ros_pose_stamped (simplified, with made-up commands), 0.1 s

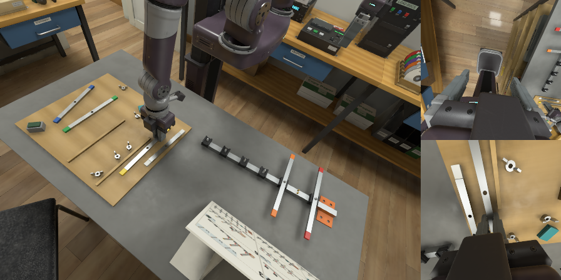R 0 -516 22, 0 0 -100, -100 -2 0, 13. L 349 25 322, 0 0 -100, 0 -100 0, 94. Base. Camera 290 -800 593, -20 54 -81, 82 55 16
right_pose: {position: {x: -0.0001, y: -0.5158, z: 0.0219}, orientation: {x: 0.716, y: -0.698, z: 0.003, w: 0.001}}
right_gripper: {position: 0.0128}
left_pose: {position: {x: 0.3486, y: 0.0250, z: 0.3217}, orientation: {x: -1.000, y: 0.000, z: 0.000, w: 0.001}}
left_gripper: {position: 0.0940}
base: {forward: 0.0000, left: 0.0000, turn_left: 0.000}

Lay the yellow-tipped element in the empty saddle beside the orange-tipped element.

right_pose: {position: {x: 0.0007, y: -0.5161, z: 0.0300}, orientation: {x: 0.716, y: -0.699, z: 0.003, w: 0.001}}
right_gripper: {position: 0.0000}
left_pose: {position: {x: 0.3485, y: 0.0251, z: 0.3217}, orientation: {x: -1.000, y: 0.000, z: 0.000, w: 0.001}}
base: {forward: 0.0002, left: 0.0000, turn_left: 0.000}
